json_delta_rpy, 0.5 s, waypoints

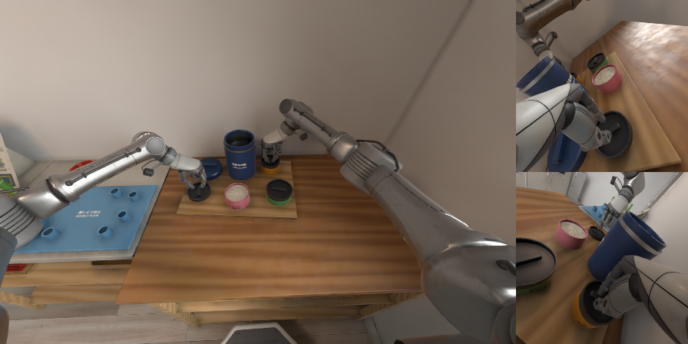R 762 -98 74, 0 0 -100, -6 100 0, 0, tips 17 40 134, 18 62 135, 7 47 77, -11 44 69. L 635 208 66, 0 0 -100, -11 99 0, 9, tips 16 -33 134, 16 -68 135, 7 -47 80, -11 -44 72. Base. Camera 137 -4 630, 70 -4 -71, -6 -100 0

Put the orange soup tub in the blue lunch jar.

{"right": {"position": {"x": -0.3, "y": -1.5, "z": 15.5}, "rotation": {"roll": 0.0, "pitch": -0.1, "yaw": -0.1}, "thumb": {"thumb_x": 4.9, "thumb_y": 36.3, "thumb_z": -18.7}, "index": {"index_x": 6.2, "index_y": -34.3, "index_z": -18.8}, "middle": {"middle_x": 0.0, "middle_y": 0.1, "middle_z": -5.0}, "ring": {"ring_x": 0.0, "ring_y": 1.0, "ring_z": -5.9}}, "left": {"position": {"x": 0.2, "y": 0.0, "z": 0.0}, "grip": 0.09, "thumb": {"thumb_x": 0.1, "thumb_y": 0.1, "thumb_z": 0.3}, "index": {"index_x": -0.4, "index_y": -0.7, "index_z": 0.1}, "middle": {"middle_x": -0.1, "middle_y": 0.4, "middle_z": 0.0}, "ring": {"ring_x": 0.0, "ring_y": 0.0, "ring_z": 0.1}}, "base": {"forward": -0.1, "left": 0.2, "turn_left": 0.0}}
